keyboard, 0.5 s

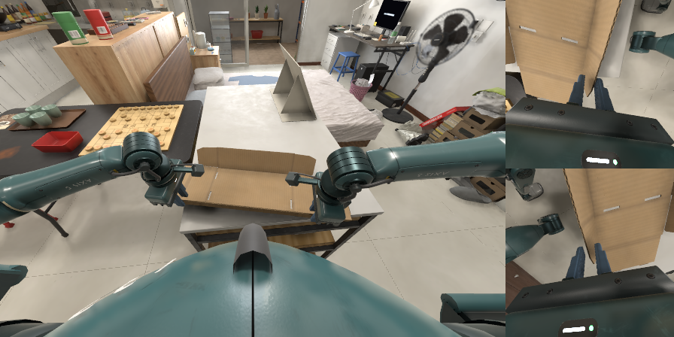R 169 423 218, 2 99 11, 12 -11 99, 20. L -209 428 268, 2 99 12, -12 12 -99, 19. Base. Head 0 48. Camera 505, 0 74 67, 100 0 0

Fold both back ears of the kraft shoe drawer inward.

R> d3 f5 w18 q4 l1 x20 L> d2 f5 w18 e4 j1 x19
